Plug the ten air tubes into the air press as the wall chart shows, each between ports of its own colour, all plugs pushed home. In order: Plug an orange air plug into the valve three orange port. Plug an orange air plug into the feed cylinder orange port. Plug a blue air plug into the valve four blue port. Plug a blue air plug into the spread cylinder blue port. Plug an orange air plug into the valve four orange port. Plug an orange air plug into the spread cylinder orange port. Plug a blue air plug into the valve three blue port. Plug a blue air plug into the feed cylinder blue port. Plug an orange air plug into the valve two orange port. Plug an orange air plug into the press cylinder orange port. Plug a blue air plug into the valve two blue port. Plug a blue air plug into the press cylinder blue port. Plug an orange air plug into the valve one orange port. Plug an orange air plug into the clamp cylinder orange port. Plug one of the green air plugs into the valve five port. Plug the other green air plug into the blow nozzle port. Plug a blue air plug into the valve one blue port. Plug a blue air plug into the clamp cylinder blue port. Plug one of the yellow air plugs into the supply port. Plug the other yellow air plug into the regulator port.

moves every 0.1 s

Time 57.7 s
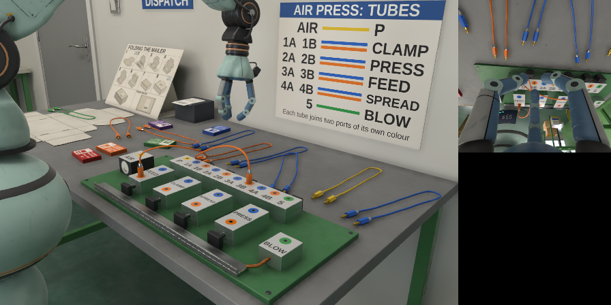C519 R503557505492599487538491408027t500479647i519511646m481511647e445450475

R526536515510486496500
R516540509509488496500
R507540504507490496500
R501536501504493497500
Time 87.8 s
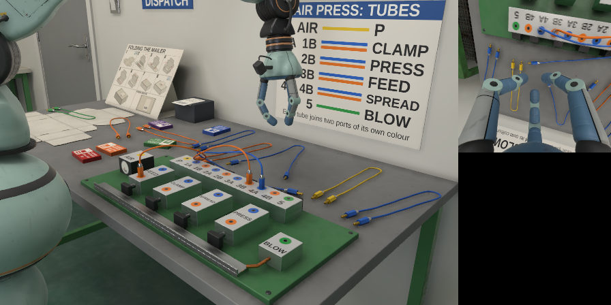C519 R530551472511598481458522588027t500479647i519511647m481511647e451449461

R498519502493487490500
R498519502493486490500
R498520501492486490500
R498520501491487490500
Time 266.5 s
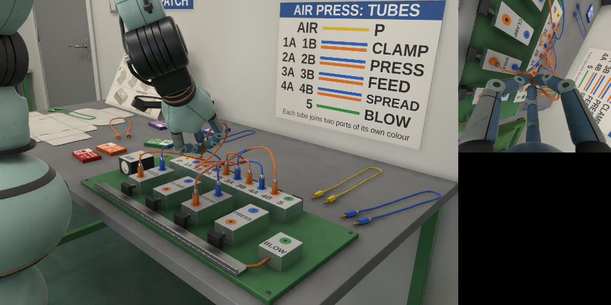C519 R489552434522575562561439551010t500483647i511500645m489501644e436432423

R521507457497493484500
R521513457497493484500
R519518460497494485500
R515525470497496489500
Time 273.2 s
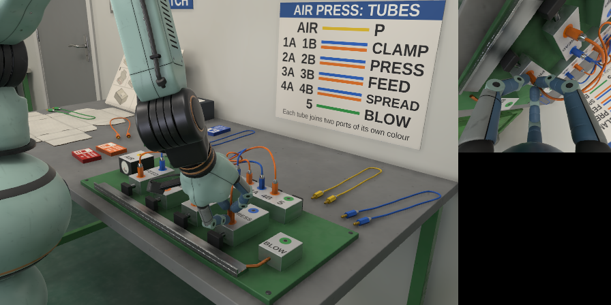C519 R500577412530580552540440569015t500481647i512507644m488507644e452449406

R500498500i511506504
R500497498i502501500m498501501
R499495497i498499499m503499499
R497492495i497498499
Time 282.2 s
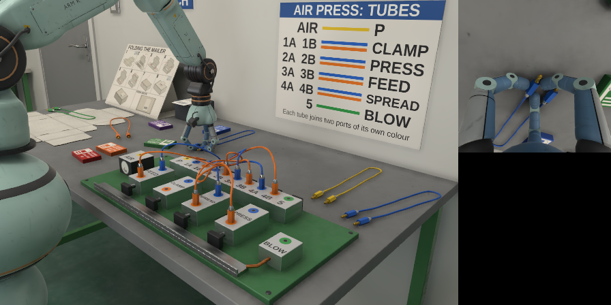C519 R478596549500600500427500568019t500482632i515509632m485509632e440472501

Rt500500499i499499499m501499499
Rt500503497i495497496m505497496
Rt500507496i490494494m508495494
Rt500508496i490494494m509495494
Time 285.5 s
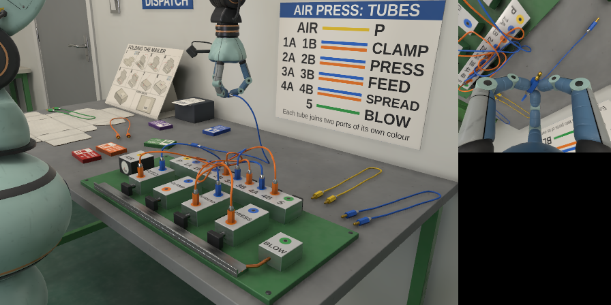C519 R499544507500600501548500587012t500484633i511507632m489507632e435438468

R509483482499518500500
R509483482499518500500
R509483482500519500500
R509483483500519500500
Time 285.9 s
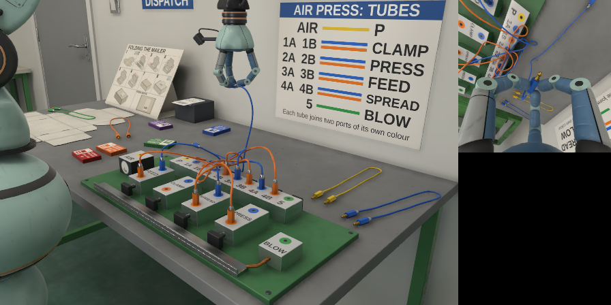C519 R503536499500600500571500570012t500484633i511507632m489507632e434436464

R509483483500518500500
R509483483500518500500
R509484482499518500500
R509484483499518500500
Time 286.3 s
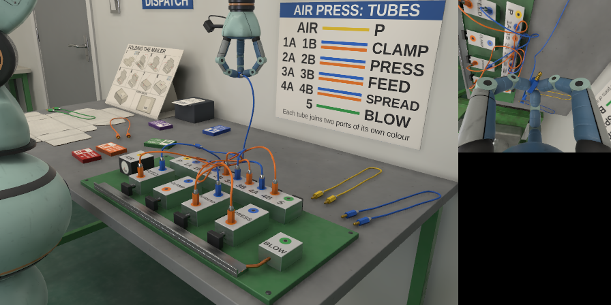C519 R507529492500600500588500548012t500484633i511507632m489507632e433434460

R509483483500518500500
R509483482500518500500
R510484482500518500500
R510485483499518500500
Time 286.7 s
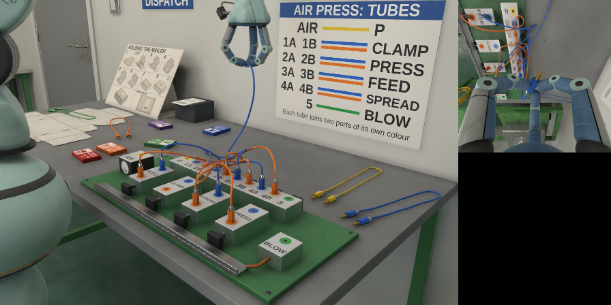C519 R511521484500600501598500521012t500484633i511507632m489507632e433433456

R511486483499519500500
R512487482500518500500
R514489482500518500500
R517494483500518500500
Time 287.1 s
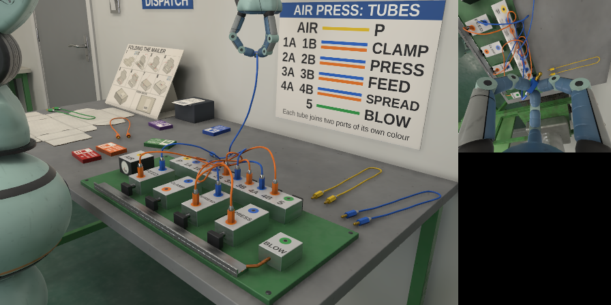C519 R516515476500600500600500493012t500484633i511507632m489507632e435433454

R519500485500518500500
R519507489499518500500
R518514494499519500500
R516520500500518499500
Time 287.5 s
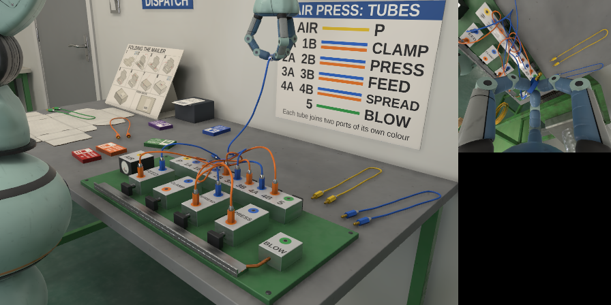C519 R524518471499600500594501465012t500484632i511507632m489507632e442438453

R513522504500518499500
R511523506500518500500
R510523507500518500500
R509524508500518499500
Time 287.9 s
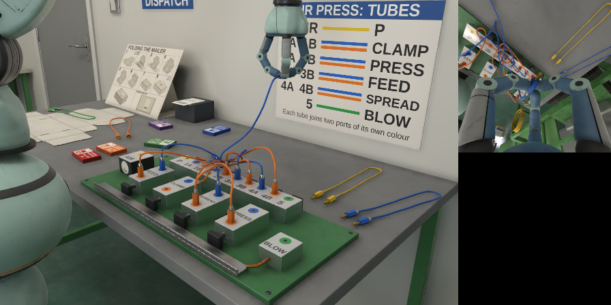C519 R530528473499600500580501440012t500484632i511507632m489507632e449444454

R508524508500518499500
R507524508500518500500
R508525509500518500500
R508525509500518499500
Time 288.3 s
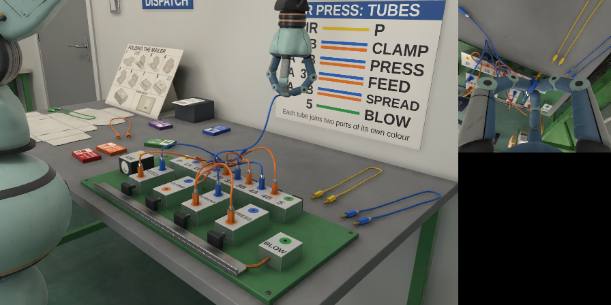C519 R534539477499600500560500420012t500484632i511507632m489507632e454450457

R508526510500518499500
R508525510500518500500
R509525509500518500500
R509526509500519499500
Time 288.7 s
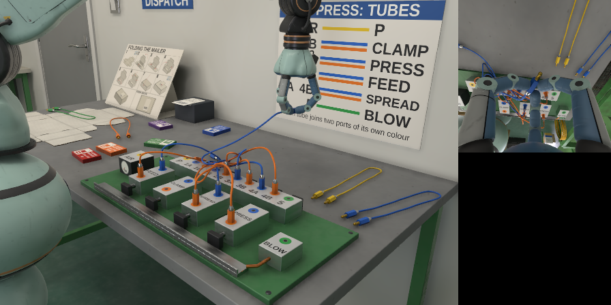C519 R537551481499600500536500407012t500484632i511507632m489507632e460458460

R508527510500518499500
R508527510500518499500
R509528510500518499500
R509529510501518500500
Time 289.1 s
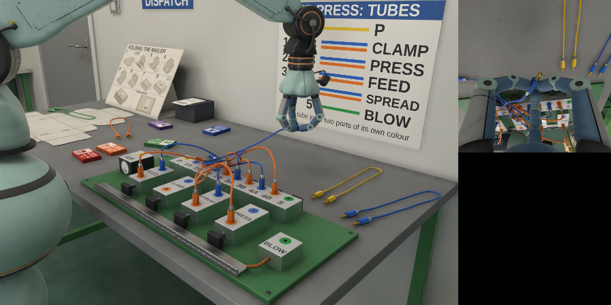C519 R541563486500600499508499400012t500484632i511507632m489507632e465467463

R508531510501518500500
R508531510500518499500
R508532510500518499500
R508532509500517500500
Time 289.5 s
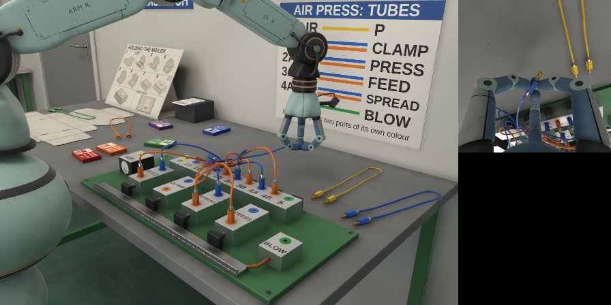C519 R545577490500600500480500402012t500484632i511507632m489507632e470479465

R507532508500517500500
R506529506500514499500
R504524505500511499500
R502519503500507499500
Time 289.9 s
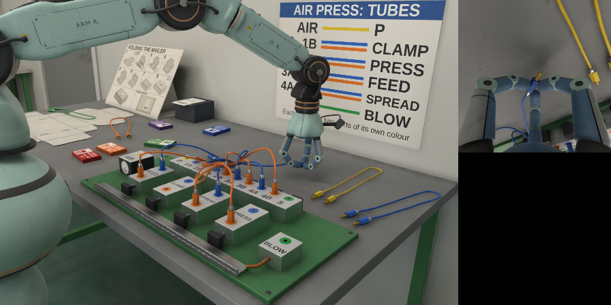C519 R548589493499600500459499409012t500484632i511507632m489507632e473491467

R501516501
R501513500501501500500
R500511500
R500507500
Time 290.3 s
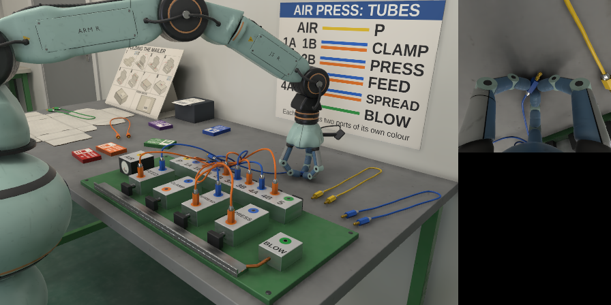C519 R548596493500600500456500410012t500484632i511507632m489507632e474496467

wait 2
Rt500503498i500498499m500498499
Rt500500501i499500500m500500501
Rt500498500i502501500m498501500
Rt500496500i504502500m496502500
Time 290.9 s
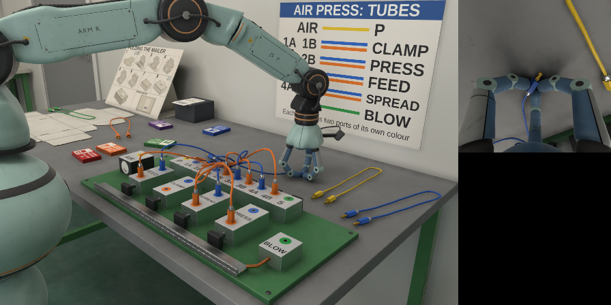C519 R548596493500600500456500410014t500483633i511508631m489508632e474496467

Rt500494500i507503501m493503500
Rt500494500i508503501m492503501
Rt500498500i505502501m495502501
hold
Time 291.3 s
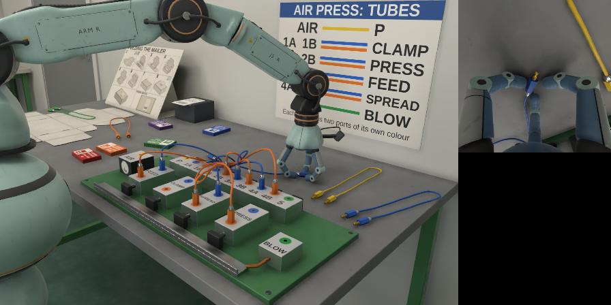C519 R548596493500600500456500410028t500478632i519511632m481511633e474496467

hold
Rt500501500
R500498500m500499500
R500493500
R500485500
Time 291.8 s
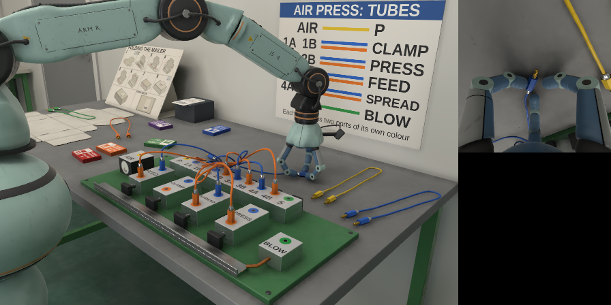C519 R548594493500600500456500410027t500478632i519511632m481511633e474495467

R500477500
R500472500
R500468500
R500475500
